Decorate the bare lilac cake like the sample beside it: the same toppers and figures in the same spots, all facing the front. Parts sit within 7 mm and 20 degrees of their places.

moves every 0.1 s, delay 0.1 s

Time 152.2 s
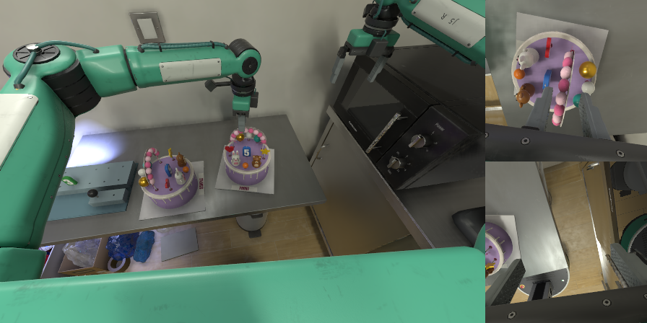C552 R586575389500600500600500507110e633540310 L502603371500600500511500599034e418542329

L470469475500499500540e468483488
L471483476500499500540
L478493482500500500540
L489499490499500500540
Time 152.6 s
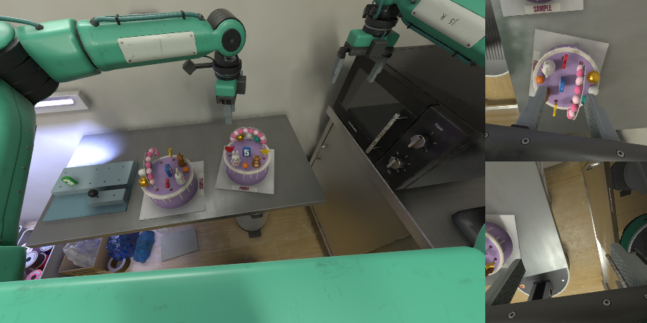C552 R586575389500600500600500507110e634540311 L492590363500600501510499599059e406533324

L497499497499500500532
hold
hold
hold
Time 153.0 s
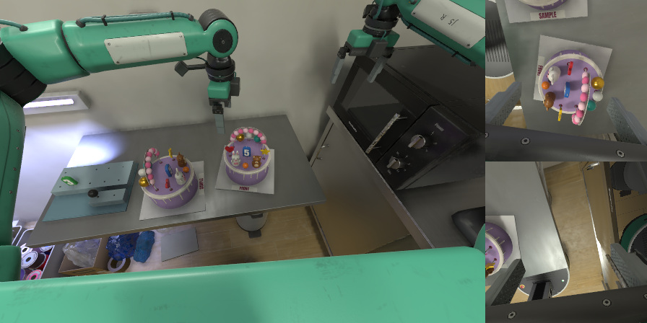C552 R586575389500600500600500507110e633540311 L489590360500600500511500599110e403534323

hold
hold
hold
hold
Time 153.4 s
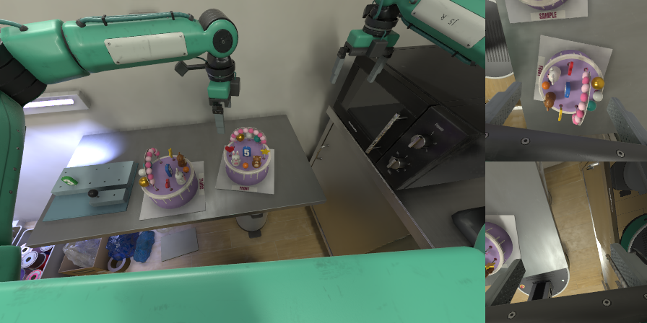C552 R586575389500600500600500507110e634540311 L489589360500600500511500599110e403534323

hold
hold
hold
hold
